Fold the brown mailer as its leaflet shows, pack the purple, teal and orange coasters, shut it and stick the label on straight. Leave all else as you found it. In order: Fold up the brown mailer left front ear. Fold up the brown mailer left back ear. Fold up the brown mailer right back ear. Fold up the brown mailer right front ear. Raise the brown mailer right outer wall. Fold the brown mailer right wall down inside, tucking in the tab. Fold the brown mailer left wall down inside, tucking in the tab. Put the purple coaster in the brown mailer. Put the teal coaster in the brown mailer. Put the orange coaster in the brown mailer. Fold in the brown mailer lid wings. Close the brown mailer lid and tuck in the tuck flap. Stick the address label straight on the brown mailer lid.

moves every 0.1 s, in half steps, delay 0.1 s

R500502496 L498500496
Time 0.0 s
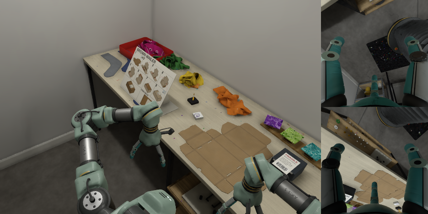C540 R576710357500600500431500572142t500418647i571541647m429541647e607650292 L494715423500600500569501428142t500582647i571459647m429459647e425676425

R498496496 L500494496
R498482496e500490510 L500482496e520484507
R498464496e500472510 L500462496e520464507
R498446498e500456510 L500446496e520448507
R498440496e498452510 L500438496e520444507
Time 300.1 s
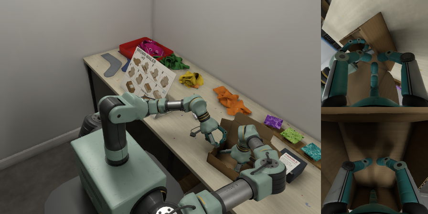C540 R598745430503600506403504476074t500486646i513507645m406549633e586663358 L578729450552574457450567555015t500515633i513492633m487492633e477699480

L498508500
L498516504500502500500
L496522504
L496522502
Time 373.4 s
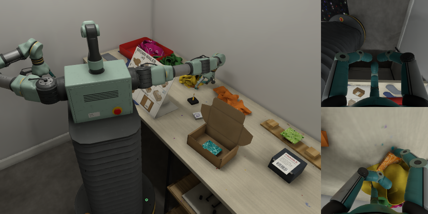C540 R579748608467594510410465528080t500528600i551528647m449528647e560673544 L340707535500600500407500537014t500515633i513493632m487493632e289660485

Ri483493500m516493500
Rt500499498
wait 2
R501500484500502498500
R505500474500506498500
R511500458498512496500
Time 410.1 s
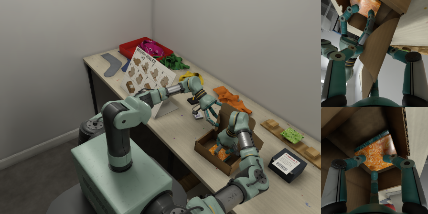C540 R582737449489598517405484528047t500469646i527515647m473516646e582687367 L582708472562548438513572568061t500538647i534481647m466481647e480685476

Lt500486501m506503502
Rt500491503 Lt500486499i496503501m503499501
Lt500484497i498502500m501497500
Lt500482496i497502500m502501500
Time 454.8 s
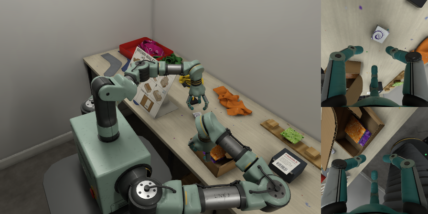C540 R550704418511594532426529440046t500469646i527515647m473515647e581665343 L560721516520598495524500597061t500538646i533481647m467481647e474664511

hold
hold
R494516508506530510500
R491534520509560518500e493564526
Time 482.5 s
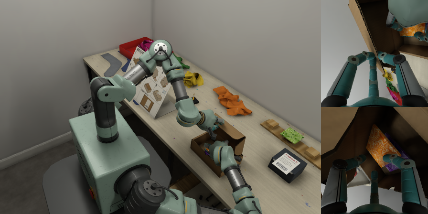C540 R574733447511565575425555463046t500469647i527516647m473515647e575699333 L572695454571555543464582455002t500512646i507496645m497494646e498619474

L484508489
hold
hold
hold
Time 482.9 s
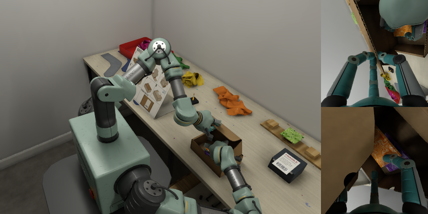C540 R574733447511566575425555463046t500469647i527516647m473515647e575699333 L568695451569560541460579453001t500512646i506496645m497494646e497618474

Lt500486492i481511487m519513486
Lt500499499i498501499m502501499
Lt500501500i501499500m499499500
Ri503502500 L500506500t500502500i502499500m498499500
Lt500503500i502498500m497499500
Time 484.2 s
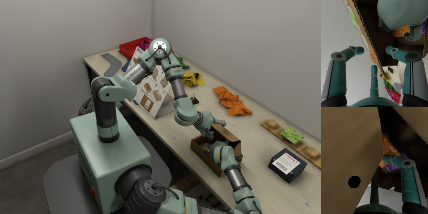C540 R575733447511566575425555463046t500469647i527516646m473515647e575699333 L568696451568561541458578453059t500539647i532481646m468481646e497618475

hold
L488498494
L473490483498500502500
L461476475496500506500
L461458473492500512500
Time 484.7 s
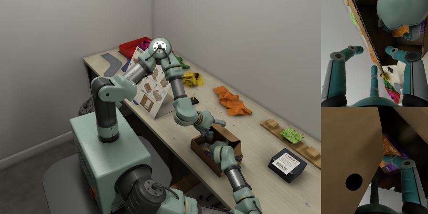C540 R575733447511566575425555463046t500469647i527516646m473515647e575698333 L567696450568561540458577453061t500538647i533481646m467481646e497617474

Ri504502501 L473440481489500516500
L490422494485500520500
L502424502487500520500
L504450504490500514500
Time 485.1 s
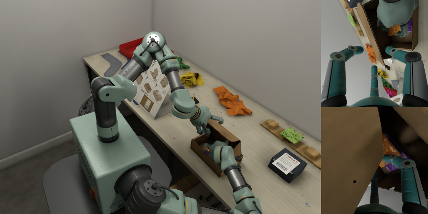C540 R574733447511565575425555463046t500469647i527516647m473515647e575699333 L562686446562569537452571449061t500538647i533481646m467481646e491611475

L500480500
hold
hold
hold
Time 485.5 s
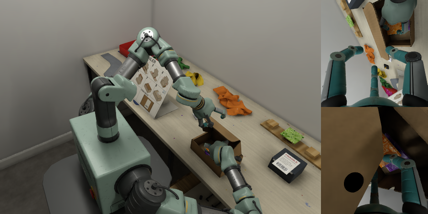C540 R574733447511566575425555463046t500469647i527516647m473515647e575698333 L562680446558574534448566445061t500538647i533481646m467481646e487609477

hold
L514506502492500512500
R494500500500500498500 L532514507483500525500
R486484504500504490500 L548518510475498535500
R474466507499508484500 L550520510473500537500
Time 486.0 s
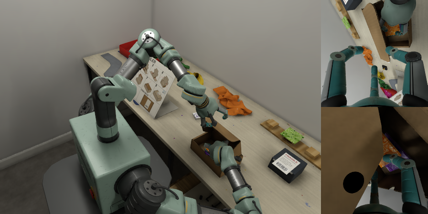C540 R574733447511566575425555463047t500469647i528516647m473515647e575699333 L566682447551581529442557442061t500538647i533481646m467481646e488610478

R460448503495512484500i501501500 L548520508473500537500
R450444492488512492500i498499500 L546520510473500537500
R441450476484514503500i497498499e515446541 L546520510473500537500
R435462462480514513500 L544518507475500533500
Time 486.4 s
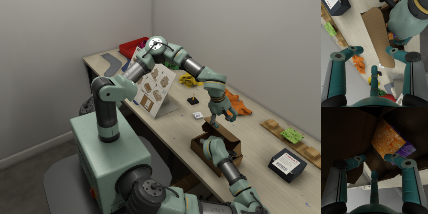C540 R569724447521567571427559466048t500469647i529517647m473515647e576694338 L574686449530594515432532434061t500538647i533481646m467481646e495618478

R434478450477518521500 L528514503483500523500
R436488442477522527500
R446494438477526527500 L498502500498500502500
R454496434477530527500 L494500500
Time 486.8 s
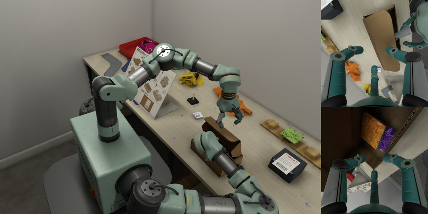C540 R558721438519578559416545468046t500469647i527516646m473515647e579685342 L579688449517598506429516431061t500538647i533481646m467481646e502623474

R464496435477532525500
R468498439479530523500
R479498457485520516500
hold
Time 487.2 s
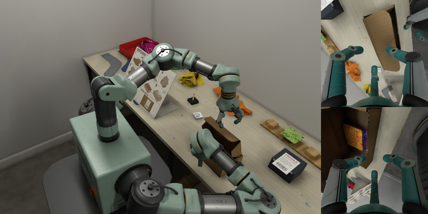C540 R552720426517587545406528480046t500469647i527516646m473515647e579681343 L579688449517598505429516431061t500538647i533481646m467481646e502623474

R494502496
hold
hold
hold
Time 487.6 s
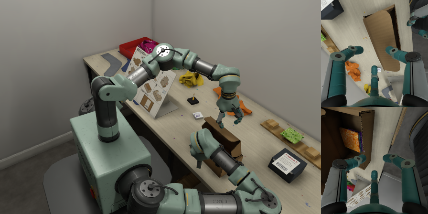C540 R551720425516589543405526482046t500469647i527516646m473515647e580681343 L579688449517598505429516431061t500538647i533481646m467481646e502624474

hold
R494500504
hold
R494500504
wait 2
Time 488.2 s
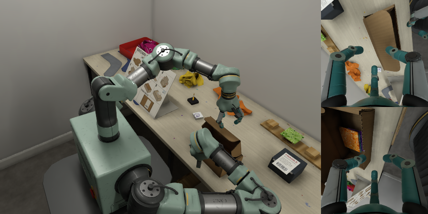C540 R551720425516589543405526482046t500469647i527516646m473515647e579681343 L579688449517598505429516431061t500538647i533481646m467481646e502623474

hold
R525494465496508506500t500493500i506504500m493504500
R554488428492514512500t500484500i513508500m486508500
R579484399489520518500t500477499i520512500m480512500
R582484391489518518500t500474499i523513500m477513500
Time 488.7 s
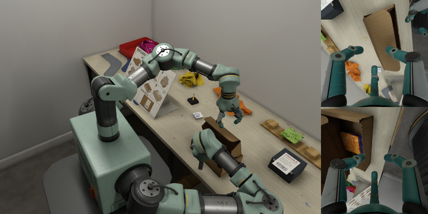C540 R555720421515590541404523485058t500462647i532518647m468518647e580680337 L579688450517598505429516431061t500538647i533481646m467481646e502623474

R582484393489520518500 L498508500
R585482401489520518500t500490500 L498516504500498500500
R596486433487520518500 L498524510
R611490472489518518500 L498526508500496500500
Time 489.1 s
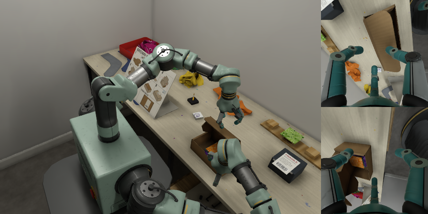C540 R570717401509594534401511495108t500437646i553531647m447531647e578677314 L580689449517598506429516431061t500538647i533481646m467481646e502624474

R613496522490514514500 L490526500
R610500558494512512500 L482526485
R601506581494510508500 L475524477
R599510585496508506500 L473524473
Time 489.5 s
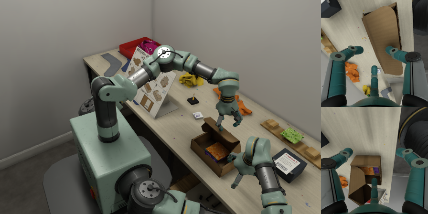C540 R590716401502596528400501504110t500437647i555531647m446531647e578674315 L579693450517598506430516430061t500538647i533481646m467481646e502626475

R593524579494506502500 L473526473
R590536571494504498500 L477528475
R578552565494502496500 L477530475
R564558562494502494500 L479532477t500501500
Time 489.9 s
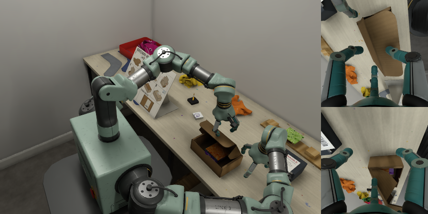C540 R608719415499597524400497509110t500436647i555531647m445531647e581673334 L575697445517598506430516430060t500538647i533481646m467481646e502627476

R530562565 L481534479
R494558572496500494500 L483534481
R462552571 L486524488
R446542562
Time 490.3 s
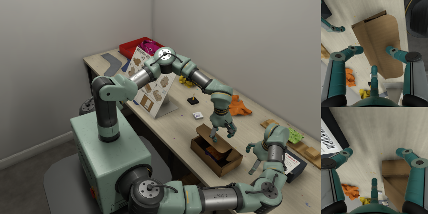C540 R616729426501598522400499509110t500436647i555531647m445531647e580675349 L573703441517598506430516430061t500539647i533481646m467481646e503629476

R441530540
R445516520 L496502500
R462508505
hold
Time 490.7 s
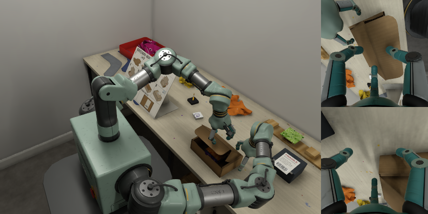C540 R608736434502598521400501509110t500436647i555531647m445531647e578680354 L572704441517598506430516430061t500539647i533481646m467481646e504630476

hold
hold
R494498500
hold
L496506496t500499500
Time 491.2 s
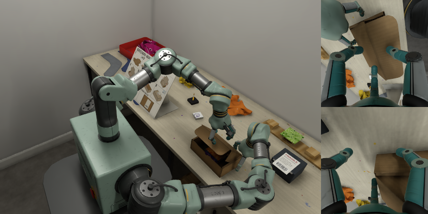C540 R606736434502598521400501509110t500436647i555531647m445531647e578680354 L572705441517598506430516430061t500539647i533481646m467481646e504630477

L498514490500502500500
L498522488502502498500
L500528492504502492500
L502528498508500488500
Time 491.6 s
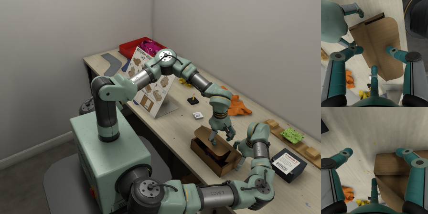C540 R605736435502598521400501509110t500436647i555531647m445531647e578680354 L572706440517598506430516431061t500539647i533481646m467481646e504631476

L504528502511500482500
L510524506
L512524510
L514520510500500500500
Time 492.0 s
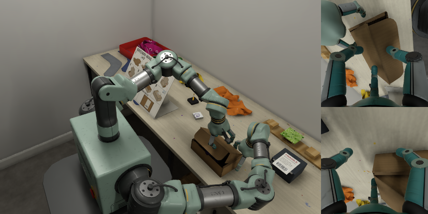C540 R606736434503598521400501509110t500436647i555531647m445530647e578680354 L574711440525596511431525432062t500540647i533481646m467481646e505632476

Rm501502500 L508514508t500497500
Lt500495500
Rm502504500
Lt500494499
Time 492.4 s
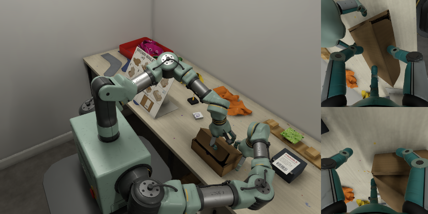C540 R606736435503598521400501509111t500437647i555531647m444529647e578680354 L575713441524596510431525432063t500542647i533481646m467481646e506634476

Rm503504500 Lt500494499
L502504504498498502500t500493499
Rm503505500 L504508504492498510500
Rm504505500 L508510506490496514500t500493499
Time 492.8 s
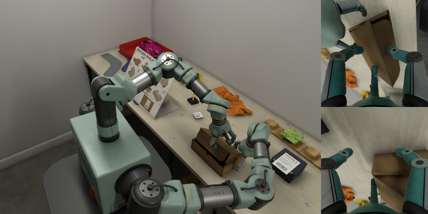C540 R606736435503598521400501510111t500437647i555531647m444530647e578680354 L575713441524597510431524432062t500540647i533481646m467481646e506634476

L510508508
Rm504505499 L510508508498498504500
L506510506t500493499
L504510504
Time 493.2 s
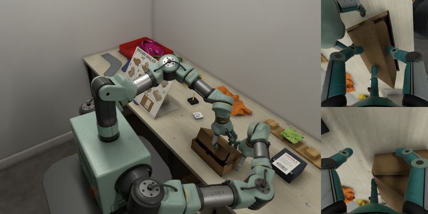C540 R606736435503598521400501510111t500437647i555531647m445531647e578680354 L577714442517598506431516430062t500540647i533481646m467481646e507637475

hold
Rm504505500 Lt500493499
Rm504506500 L500504502
Lt500492499
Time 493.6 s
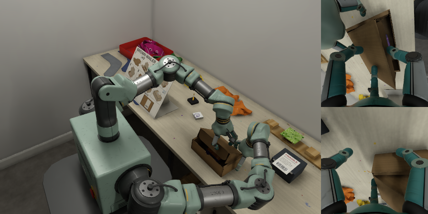C540 R606736435503598521401501510111t500437647i555531647m445531646e578680354 L577715442517598506430516430061t500539647i533481646m467481646e508638475

hold
L498508500
L494518498
Rm504506501 L488526494504500492500
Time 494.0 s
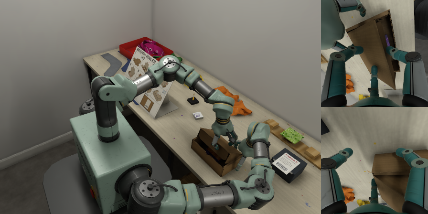C540 R606736435503598521401501510111t500437647i555531647m445531646e578680354 L577715442517598506430516430061t500538647i533481646m467481646e508638475

Rm505506501 L484530491511500482500
L480532489517498475500m499502501
L478532487521498471500
L480526489517498475500m499503501
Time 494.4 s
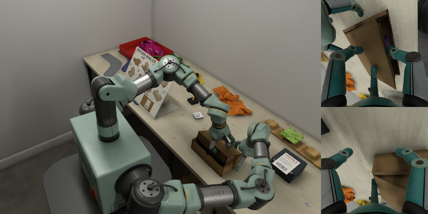C540 R606736435503598521401501510111t500437647i555531647m445532647e578680354 L575719440524596511432525431061t500539647i533481646m467479646e508638476

Lm498504501
Rm504505499
hold
Rm504504499 Lm498507500
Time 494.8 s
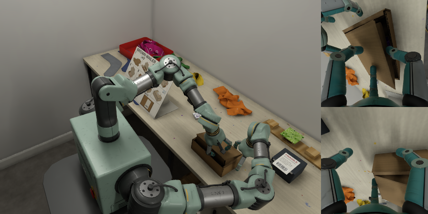C540 R606736435503598521401500510111t500437647i555531647m446532647e578680354 L573722439535592518435538434061t500538647i533481646m468477647e508636474

hold
L490502498500502500500m497508500
Rm503504500 L478498493502508502500t500493498
L470502489500510506500m497509500
L468510487498508510500t500494498m497510500
